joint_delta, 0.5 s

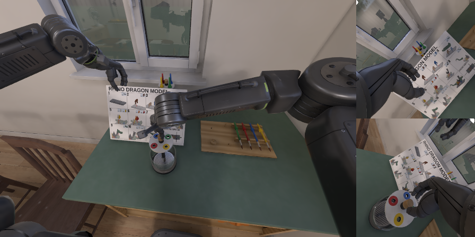R joints 108 8 -101 110 67 -64 74, 425 123 1027, 1 -4 -100, 80 60 -1, 29, tips 12 19 105, 20 59 105, 5 60 106, -9 35 53, -19 34 47. L joints 124 65 -105 105 89 -70 31, 534 291 1151, 0 0 -100, -98 17 0, 26, tips 13 -20 104, 20 -59 105, 5 -58 105, -8 -34 56, -18 -33 50. Torso joints 720. Base. Camera 135 13 1395, 71 10 -69, 14 -99 0

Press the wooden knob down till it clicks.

R495516506508497514499479t500512500i500490500m500489500r500499502l501499504 L500500500500500500500500t500501500i500501500m500500500r500500500l500500499
